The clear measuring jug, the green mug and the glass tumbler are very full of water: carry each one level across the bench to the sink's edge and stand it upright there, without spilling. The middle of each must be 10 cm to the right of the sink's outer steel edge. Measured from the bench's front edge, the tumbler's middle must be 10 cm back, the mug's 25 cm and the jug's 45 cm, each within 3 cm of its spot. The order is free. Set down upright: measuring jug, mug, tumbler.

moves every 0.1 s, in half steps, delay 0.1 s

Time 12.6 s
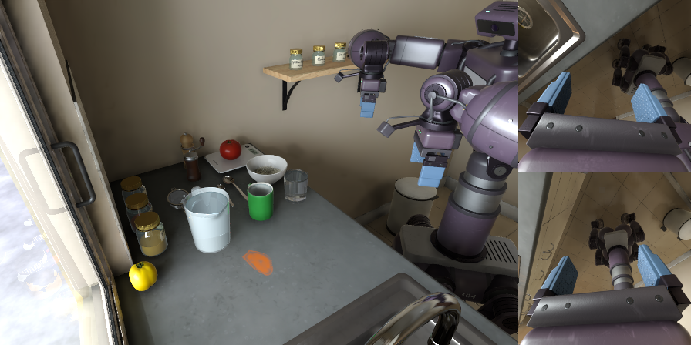C531 R587593499500600500527500596094e608555582 L588593398499600500526500596094e642568333

hold
Le497514501
Le490534503
Le485548505
Le482552508
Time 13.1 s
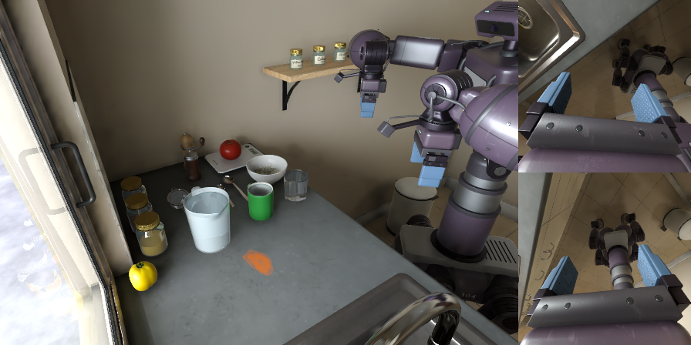C531 R587593499500600500527500596094e608555582 L588593398499600500526500596094e641571333

Le478554513
Le480552512
hold
hold
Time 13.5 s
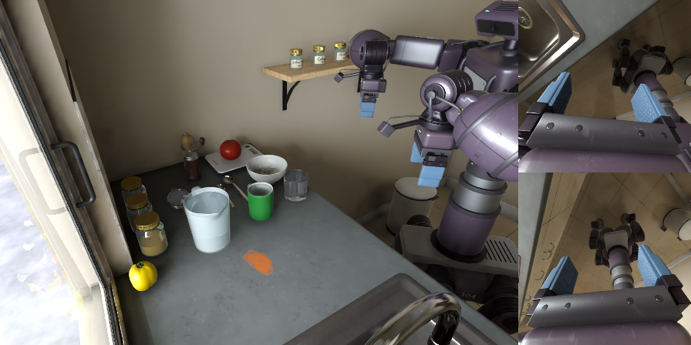C531 R587593499500600500527500596094e608555582 L588593398499600500526500596094e637583335

hold
hold
hold
R501498498 L490500509e494474498
R506492496 L481500523500498500500e486446497
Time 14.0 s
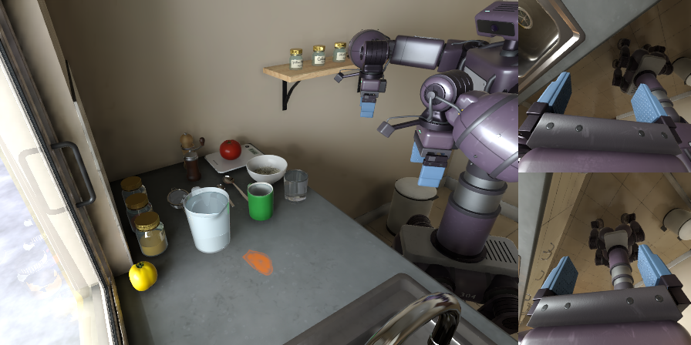C531 R587593499500600500527500596094e608555582 L588593398499600500526500596094e637583336

R511484489 L470500533500494500500e473428503
R515478484 L463502541500490500500e465416508
R516474480 L458502542500486500500e458414514
R516474480 L461502541500486500500e459428516
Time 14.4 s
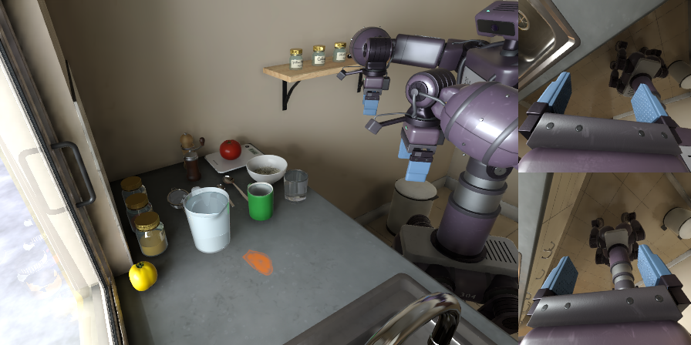C531 R589590496500600500527500596094e607553580 L583593405500600500522500597094e631569336

R516472480 L462500537502486501500e453468521
R519470479 L465498536502484501500e446512522
R519474479 L467502536502484501500
R518468475 L455502545500482500500
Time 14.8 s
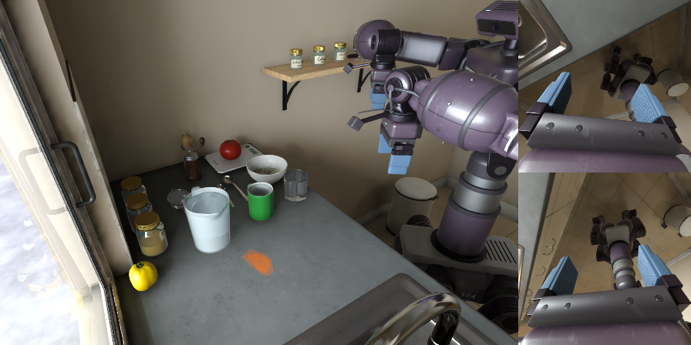C531 R592584492500600500527500596094e606549576 L575593413500600500511500599094e621561341

R527452468 L442500561500476500500
R539440459 L433502575500472500500e401546569
R539438455 L426504581499470502500e411510571
R539438455 L423504582499468502500e419480570
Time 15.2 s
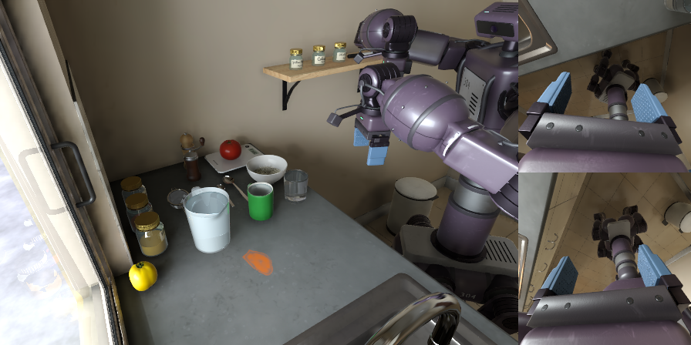C531 R598574485500600500527500596094e605543569 L564593426500600500494500600094e603572353

R541438454 L424504580500468500500e428468569
R541438456e515428456 L423504577502468501500e433472573
R539438455e522420459 L420502579501468503500e437490579
R540442458e518440458 L425502578501468503500e439498586
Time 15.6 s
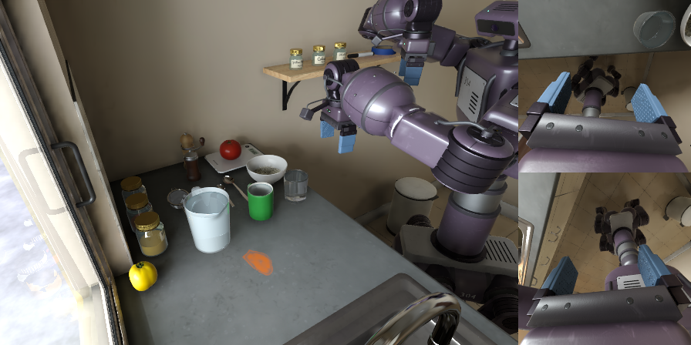C531 R606560474500600500527500596094e606530559 L547594444501600500470501595094e587567369

R532450463 L431502574502472501500e450486579
R521462474 L440504561500480500500e461488568
R515478484 L458502542499490502500e475496548
R507490492 L476502523
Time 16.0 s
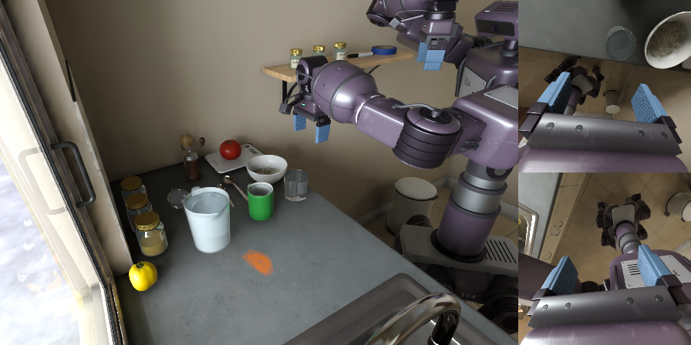C531 R613549466500600500527500596094e609520551 L533594460501600499452501588094e576565387

L488500508
L496502500502500501500
hold
hold
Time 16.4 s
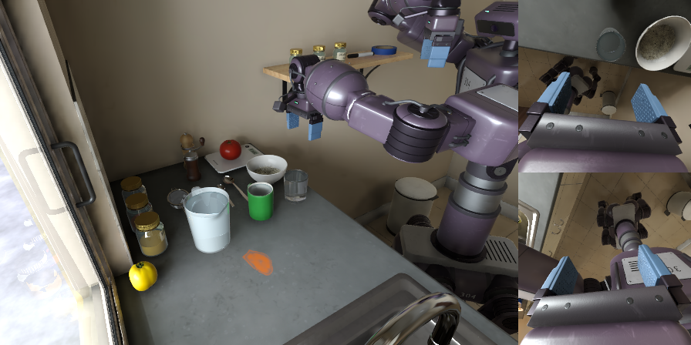C531 R614548465500600500527500596094e609519550 L530595464500600500450500587094e574565391

R500502500 L500504500
R497514501e486528497 L500518500501500498500e495528502
R495530502501500498500e472556494 L497536501e489558502
R491546501e464572493 L496554500499500497500e482578502
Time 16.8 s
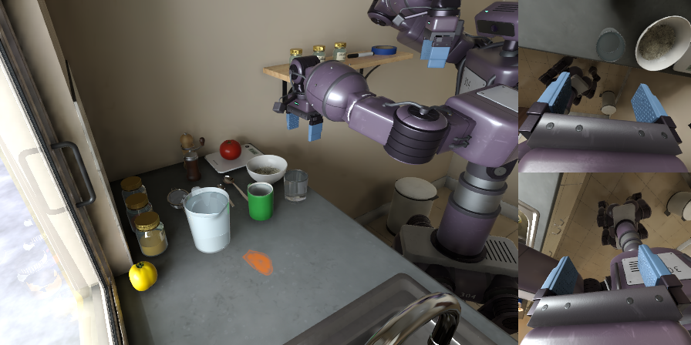C531 R614549465500600500527500596094e608521550 L530596464500600500450500587094e574568391

R491554501499500497500e461576491 L494560500e481580499
R497554501e462572492 L500558500499500497500e482576497
R500546500e465562491 L502544501e482566497
R500540500e468554490 L500538500e480558497
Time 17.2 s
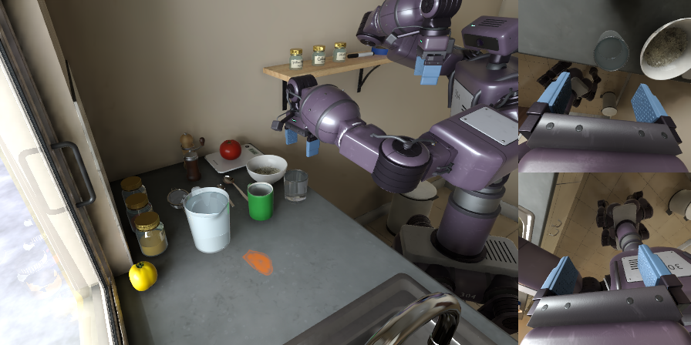C531 R612560466502600499527500596094e600538548 L529609464502600499450501587094e570585391

R498540499501500498500e466554489 L498542499e479560494
R500540500e465556486 L500542500e479562494
R502536501500500500500e465552484 L500536500e478558496
R505534498499500502500e467550481 L502530501e478556496
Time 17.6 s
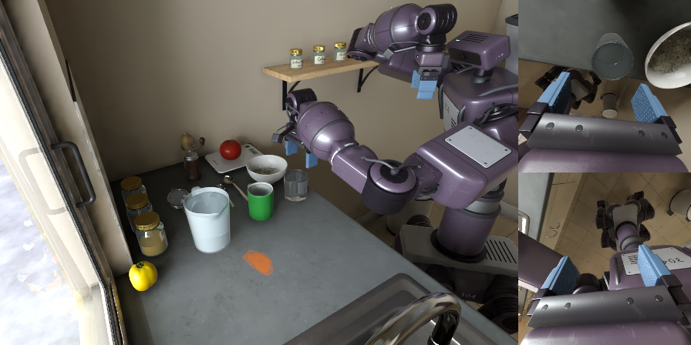C531 R612570466503600500527500596094e592550546 L529618464502600499450502587094e566598390

R507530498e468546477 L504524500501500503500e476552495
R507520498501500503500e473536477 L503510499e476544495
R507504498e488516482 L503494499501500503500e485522501
R509496499501500503500e499500491
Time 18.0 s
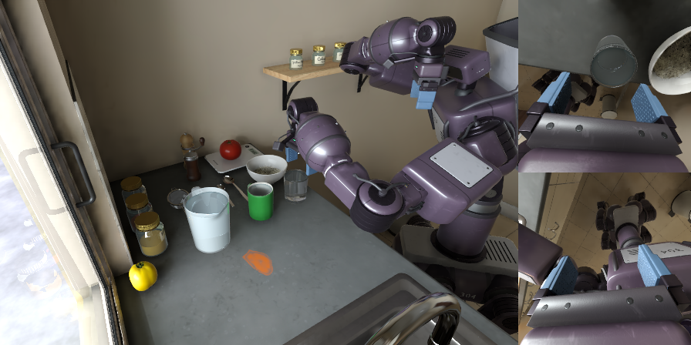C531 R613576466501600500527500596094e585560542 L530623463501600500450501587094e561609389

hold
R500504500 L502506501
hold
L493508502
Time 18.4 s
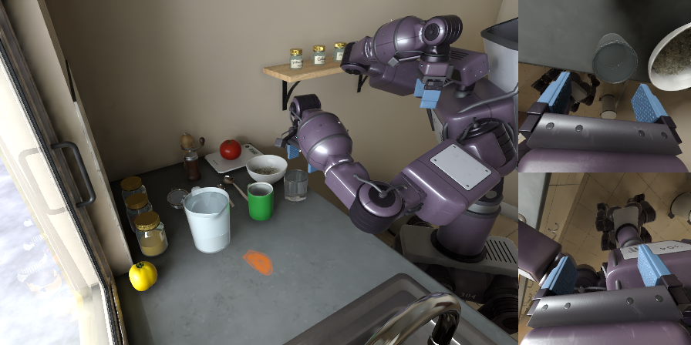C531 R615575465500600500527500596094e585559541 L531621463500600500450500587094e561610389

L494506500e498494499
L489518502e500488496
L477540504e500482494
L473554504e501478492
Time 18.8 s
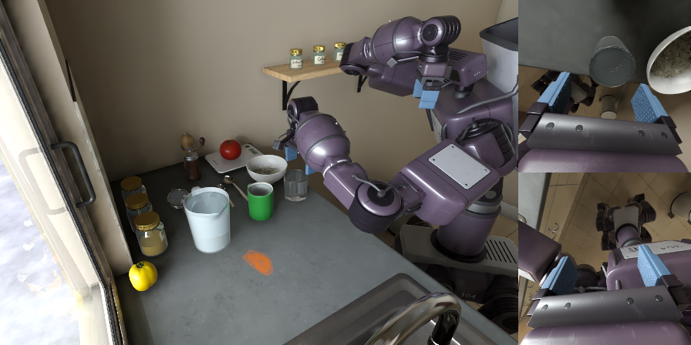C531 R614575465500600500527500596094e585560541 L529624464500600500450500587094e560609389

L484558502e504478489
L496558499e506494490
L501550498
L500540500500500500460
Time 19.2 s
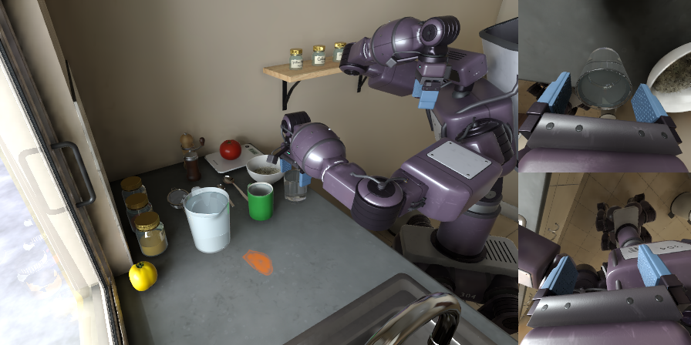C531 R614575465500600500527500596094e585559541 L525634465500600500450500587094e561605387

L499526502500500500460
L502514501500500500460
L502508501
hold
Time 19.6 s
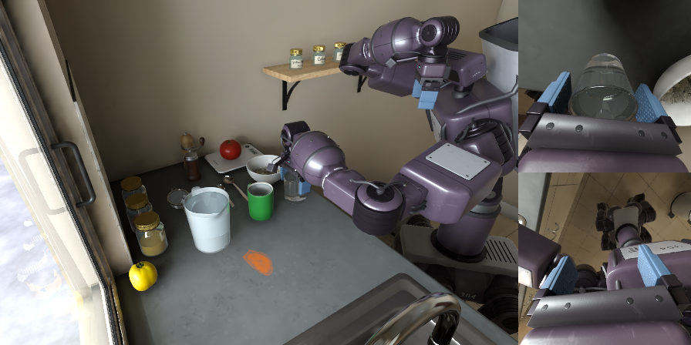C531 R614575465500600500527500596094e585560541 L525642464500600500450500587094e561608387

hold
L500500500500500500460
L500498500500500500490
L501498498500500500490
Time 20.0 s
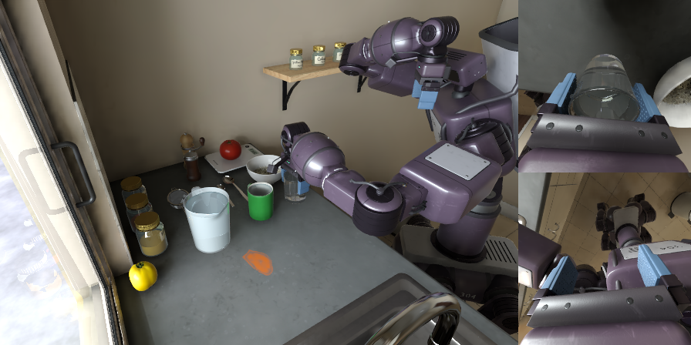C531 R614575465500600500527500596094e585560541 L525643465500600500450500587079e561608387

L501498498500500500490
hold
hold
hold
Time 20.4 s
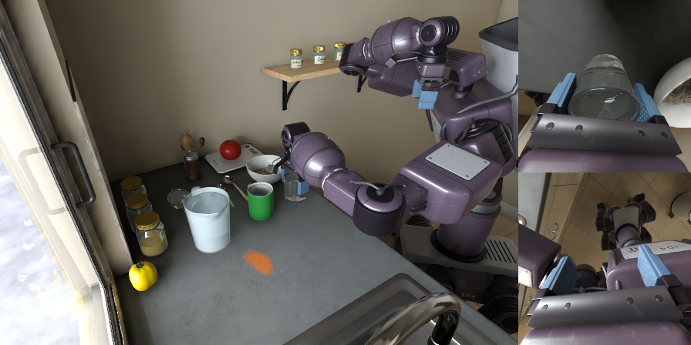C531 R614575465500600500527500596094e585560541 L525643464500600500450500587079e561608386

hold
hold
hold
hold
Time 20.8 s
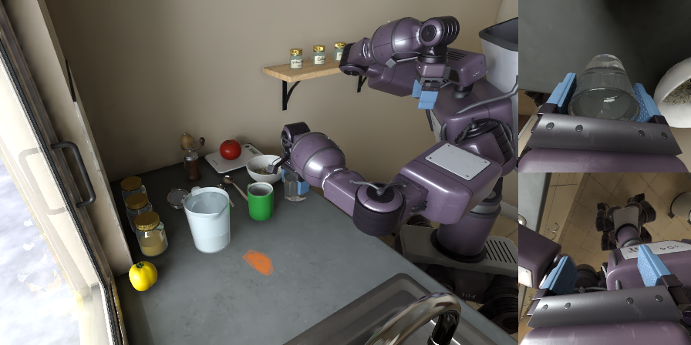C531 R614575465500600500527500596094e585560541 L525643464500600500450500587079e562608386

L499492502
L499486502
L500474500
L500468500
